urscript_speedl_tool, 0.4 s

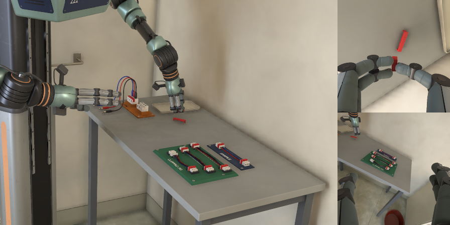R -156 456 1287, 78 29 56, 62 -45 -64, 126, tips 0 -75 146, 12 74 147, -12 74 147. L 90 669 1874, 31 93 21, 20 -28 94, 3, tips 0 11 130, 12 -9 131, -12 -9 131. Base. Camera 736, 2 34 94, 100 -6 0

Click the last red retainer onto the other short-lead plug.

speedl(in_tool([-0.001, 0.000, -0.001, 0.00, 0.00, 0.00]), a=5) # right
rq_move(0) # right
set_thumb([0.000, 0.000, 0.000]) # right
set_index([0.000, 0.000, 0.000]) # right
set_middle([0.000, 0.000, 0.000]) # right
speedl(in_tool([-0.045, -0.257, -0.066, 0.29, -0.12, -0.64]), a=5) # left
rq_move(255) # left
set_thumb([0.000, 0.000, 0.000]) # left
set_index([0.000, 0.000, 0.000]) # left
set_middle([0.000, 0.000, 0.000]) # left
set_base([0.000, 0.000, 0.000])
